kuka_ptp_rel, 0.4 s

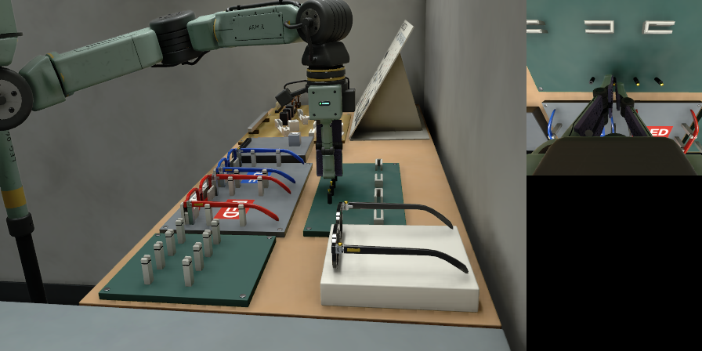R joints -47 102 90 81 -102 -92 -34, 810 62 846, 0 0 -100, 1 -100 0, 3. Torso joints 581. Camera 903 -825 1119, -22 93 -30, 98 21 -7

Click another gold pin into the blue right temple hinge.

PTP_REL {A1 -0.24, A2 1.54, A3 -2.03, A4 -0.27, A5 -1.20, A6 -2.29, A7 -0.03}
GRIP(0.0)
